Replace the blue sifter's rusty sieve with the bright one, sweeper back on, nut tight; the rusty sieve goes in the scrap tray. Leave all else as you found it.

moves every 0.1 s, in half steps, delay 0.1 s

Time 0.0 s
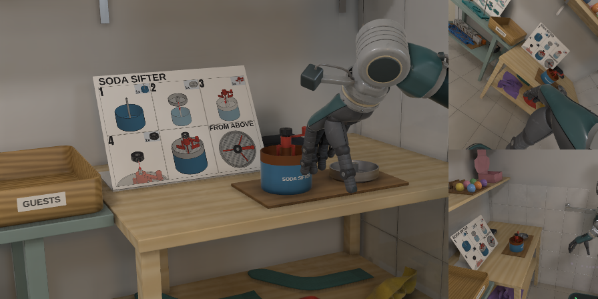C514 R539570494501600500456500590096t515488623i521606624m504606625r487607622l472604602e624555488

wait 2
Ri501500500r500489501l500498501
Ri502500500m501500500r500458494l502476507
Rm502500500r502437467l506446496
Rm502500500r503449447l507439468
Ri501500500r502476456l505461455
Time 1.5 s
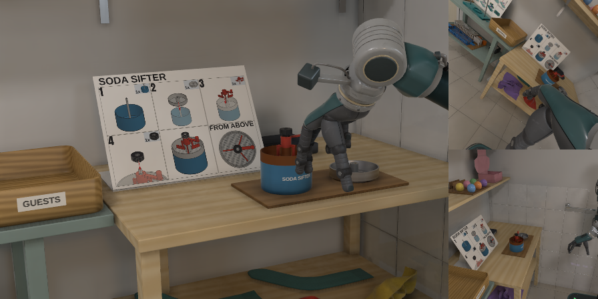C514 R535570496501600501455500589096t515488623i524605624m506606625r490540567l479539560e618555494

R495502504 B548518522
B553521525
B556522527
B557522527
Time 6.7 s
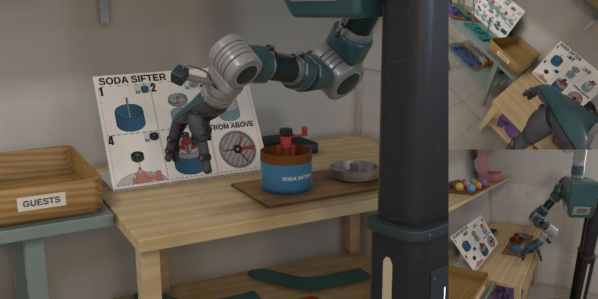C514 R482576554493600495443500582096t515488623i524605624m506606625r490540566l479539560e555536597

R536488608501524490500e503404599
R540480608501528490500e508398591
R544474607501532490500e513396582
R547466603503536492500e516396568
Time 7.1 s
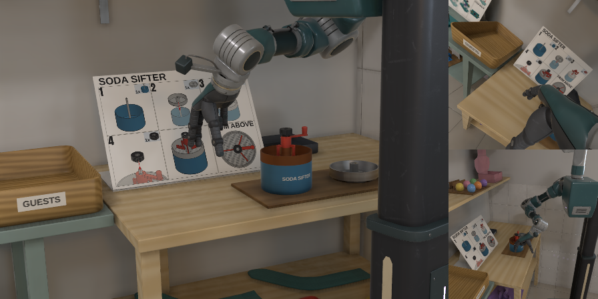C514 R491573577498600496460503592096t515488623i524605624m506606625r490540566l479539560e556516616

R547460597503538492500e521398558
R548456589503538494500e524402546
R547456581503536494500e527408539
R546456571504534496500e529416531
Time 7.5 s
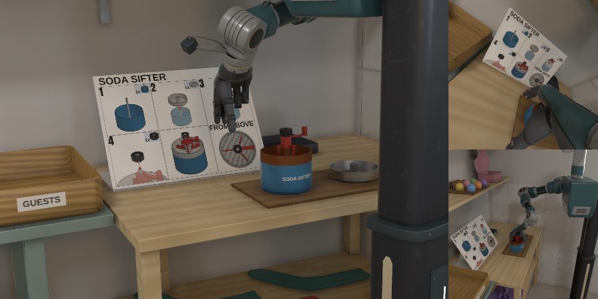C514 R501564596500600498486502599096t515488623i524605624m506606625r490540566l479539560e561496627

R541458558504532498500e526426522
R538462546502530498500e527438517
R533466537502526500500e525446512
R525470528502522500500e521460508
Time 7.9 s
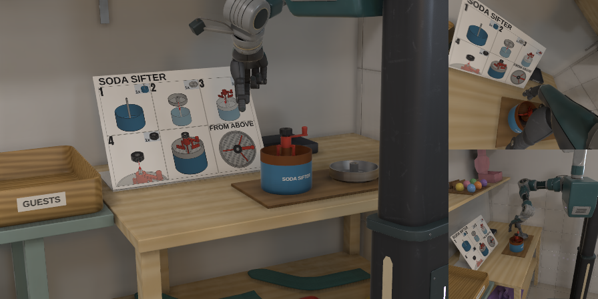C514 R509556607500600499508501600096t515488623i524605624m506606625r490540566l479539560e567482631

R520478520502516500500e518470506
R513486511500510498500e510478503
R506492505
R500496500500502500500
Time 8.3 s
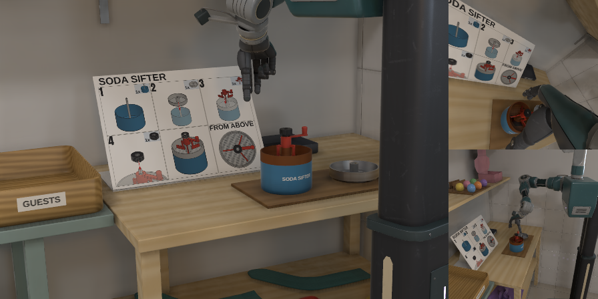C514 R512553611500600500516500599096t515488623i524605624m506606625r490540566l479539560e569477631

hold
R500500496
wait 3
R499498494
hold
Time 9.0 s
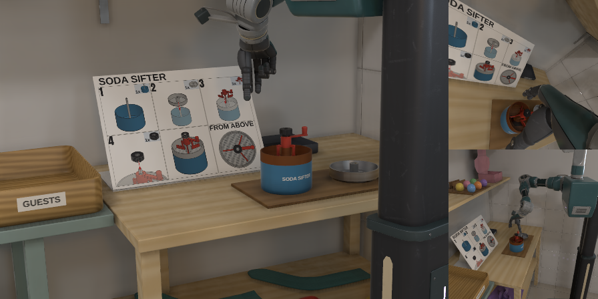C514 R512553611500600500516500599096t515488623i524605624m506606625r490540566l479539560e569477631

hold
hold
R512486503500510500500t500505501i500492501m500495500
R525470512500522500500t500510501i500486501m500489500
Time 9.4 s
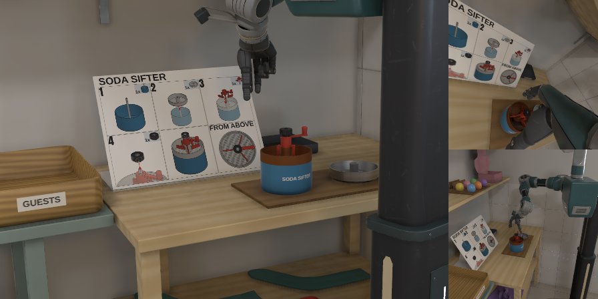C514 R512553610500600500517500599096t515488623i524605624m506606625r490540566l479539560e570477631

R540452520502534500500t500511501i500486501m500488500
R550442527502542498500t500513500i500489500m500488500
R556436529500546498500t500512500i500489500m500488500
R556436529500548498500t500513500i500489500m500488500
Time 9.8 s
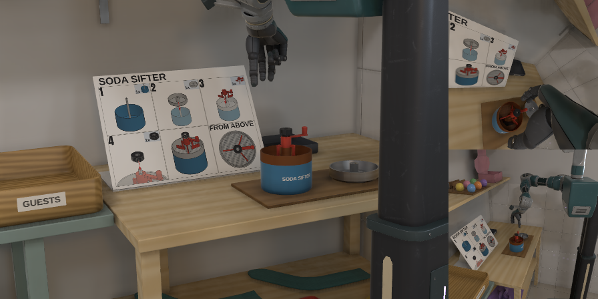C514 R520543615500600500541500591072t515502624i524588626m506592625r490540566l479539560e579473632

R550442527500544500500t500513500i500489500m500488500e531392493
R540450522500536500500t500511500i500495500m500489500e523388490
R527460515502526498500t500503500i500495500m500495500e517426490
R516480505500514498500t500502500m500496500e516476495
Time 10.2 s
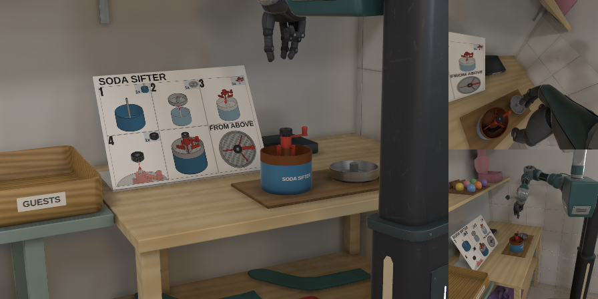C514 R530531621499600500565500576045t515517624i524577626m506577625r490540566l479539560e585457631

R506492503500506498500e504480496
R502498500t500510499i500495499m500494499r500500498l500500498e502482498
Rt499500500i500500499m500499500r500500499l500500499e498486498
Rt500501500i500501500r500500501
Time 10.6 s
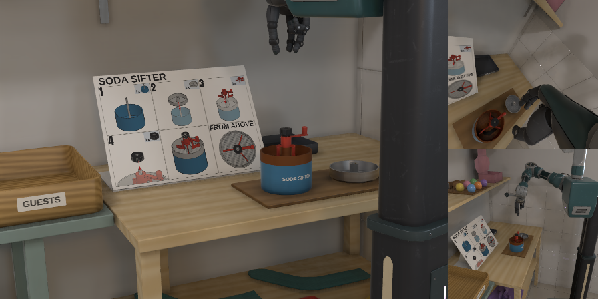C514 R532530622500600500568500573036t515521624i524572625m506572625r490540565l479539559e584454630

R500498496t500497500r500500501l500500501
hold
hold
hold
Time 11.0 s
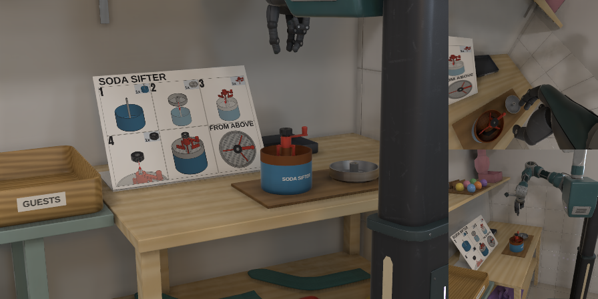C514 R532530622500600500568499573040t515519624i524574625m506574625r490540566l479539560e585453630

R498502496
R498512496e504516500
R498526496e506530501
R500540498e506544501
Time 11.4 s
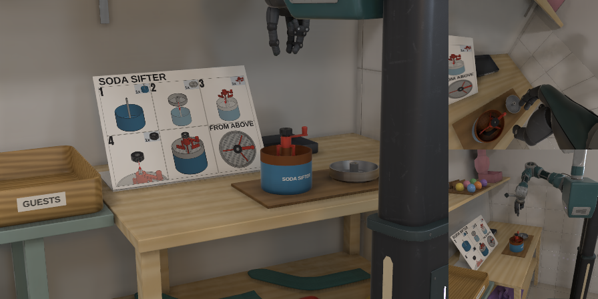C514 R531533622500600500568500573040t515519624i524574625m506574625r490540566l479539560e584457630

R500548498e504548500
R500558496e502556502
R498554496e502554502
R498546496e504548500
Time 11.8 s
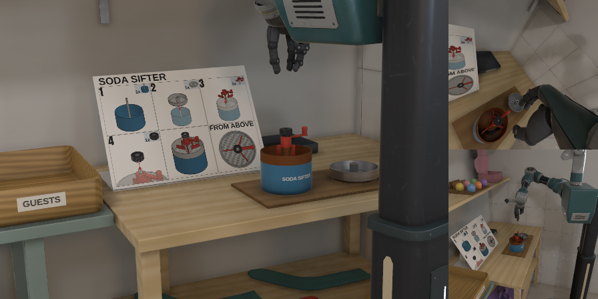C514 R532544622501600500568499573040t515519624i524574625m506574625r490540566l479539560e584467630

R500544496e504544500
R500544496e504544500
R500542498e504544500
R498540498e504542500
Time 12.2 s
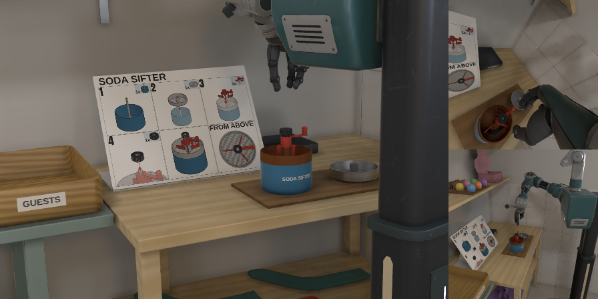C514 R532553622500600500568499573040t515519624i524574625m506574625r490540566l479539560e584476630

R500540496e504542500
R500538496e504540500
R500536496e504540500
R498532498e504536498
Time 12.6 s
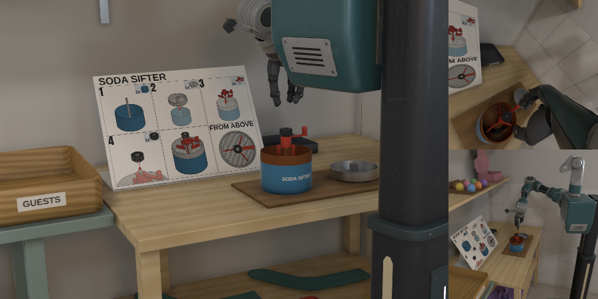C514 R532561622500600500568499573040t515519624i524574625m506574625r490540566l479539560e584484630

R498524498e506530499
hold
hold
hold
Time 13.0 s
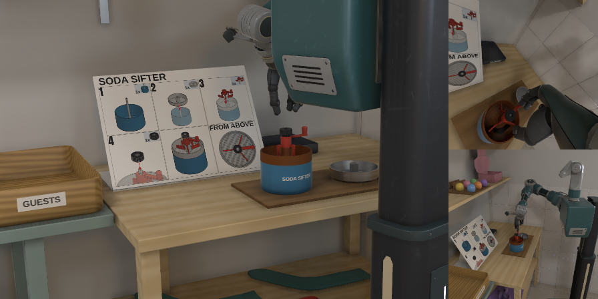C514 R531564622500600500568500573040t515519624i524574625m506574625r490540566l479539560e585488630

hold
hold
R503516510
R508534521500500502500t500503500i500497500m500497500
R506552517t500505500i500495500m500495500
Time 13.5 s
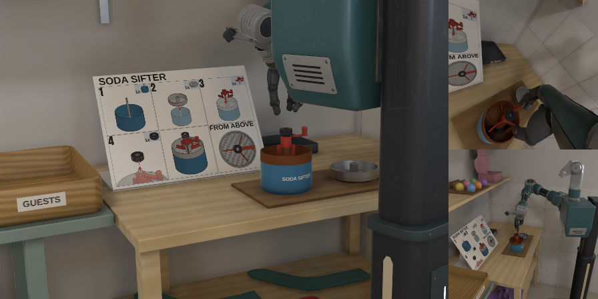C514 R532566624500600500568499573040t515519624i524574625m506574625r490540566l479539560e586490631

R504556504i500495500m500495500
R498548496500500500500t500504500i500495500m500495500
R498534496t500503500i500495500m500496500
R500518496t500499500i500499500m500499500
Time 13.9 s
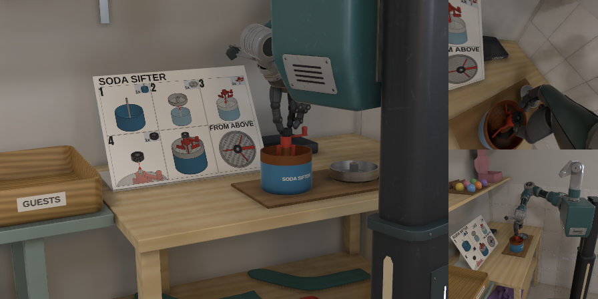C514 R532576625500600500568500573029t515524624i524568626m506568625r490540566l479539560e584495632

Rt500506499i500498499m500498499r500500499l500500499
Rt501515496i499494498m500494497r500500497l500500497
Rt501517496i499493498m500493497l501500497
Rt502522493i499491497m500492496r500500497l501501497
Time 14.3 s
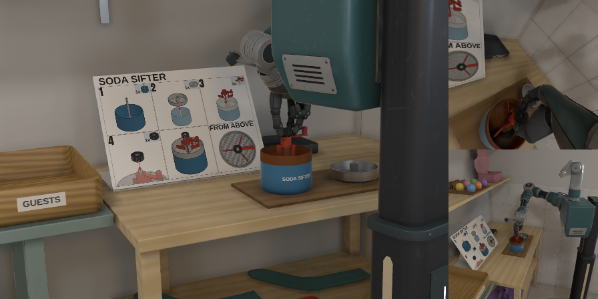C514 R532578625500600500568501573023t515526624i523564624m506564624r490540564l478539558e584496632

Rt502524492i499491497m500491497r500500497l501501498
Rt502526491i499489496m500489496r500500497l501500498
Ri498489497r500500497l500500498
Rr500500497l500500498
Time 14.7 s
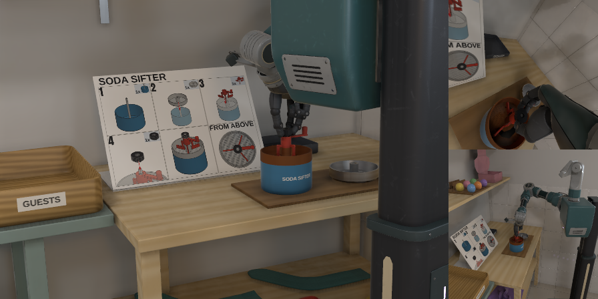C514 R532578625500600500568501573020t516527624i524563624m506563624r490540561l479540554e584496632

Rl500500498
R500498500500496500500r500501498l500501498
R500498500500474500500e512490497
R500498498502446500500
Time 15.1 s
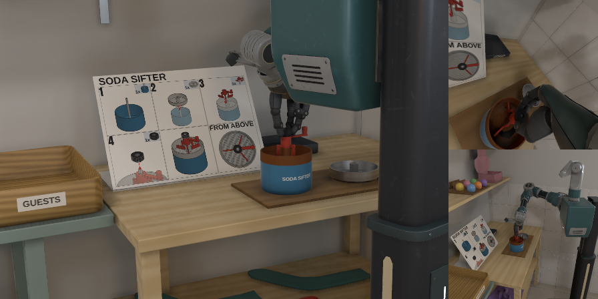C514 R532578625500600499563501578021t516527624i523563624m506563624r490540558l479541552e585495631

R500498498502414500500r500501499l500501499e567500494
R498498498500390500500e608524486
R498498498500380502500t496526491m499492497r499501499
R498498496502378502500
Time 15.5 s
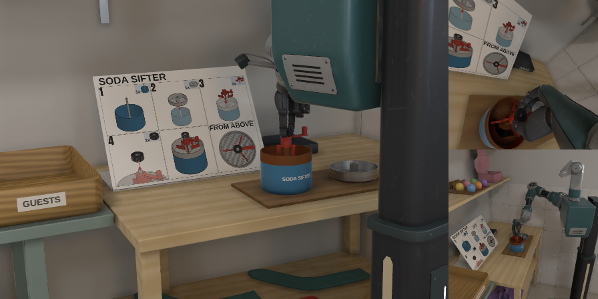C514 R533578625500600499498501600020t520528624i523563625m506562624r490541557l478542551e604498629

R498498496502382502500t495526491r499501499
R500498496502388500500
R502498496500402502500
R502498498500416502500t500524492i499488496m500489496r500501499e566506456
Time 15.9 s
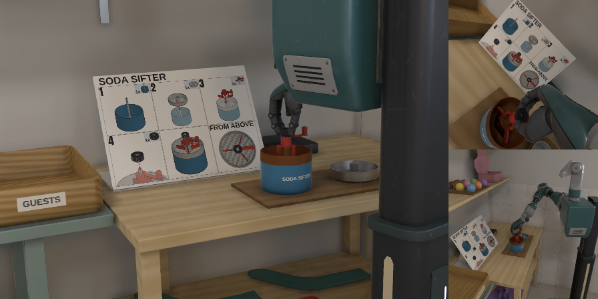C514 R532578625501600500428501570020t515529624i523564625m505564624r490542556l478542551e627501618

R502498498500424502500
R500498498500428502500
R500498498498434502500
R500498498498438500500i498487496m500487495e502508498
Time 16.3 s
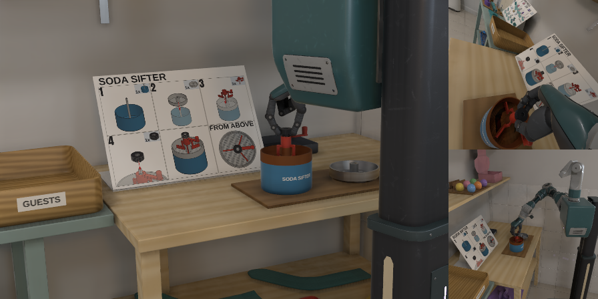C514 R532578625500600500403500525020t515530624i524564625m505564625r490543556l478542551e633500614

R500498498500438500500e500516502
R500500498500436500500e495520508
R500498498498430500500e482522516
R500498498498426500500
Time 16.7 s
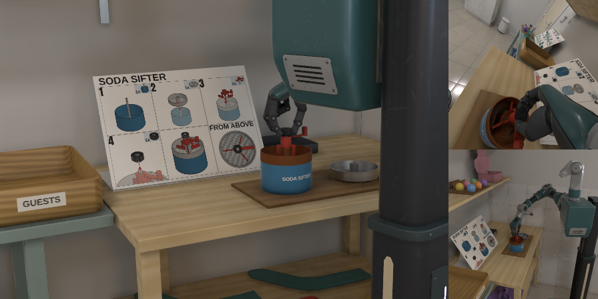C514 R533578625500600501402501479019t515530624i525564625m505564625r490543556l478542551e631504616

R500500498498416500500e459516530
R500500498498400500500
R500500498498386498500
R500498498498378498500
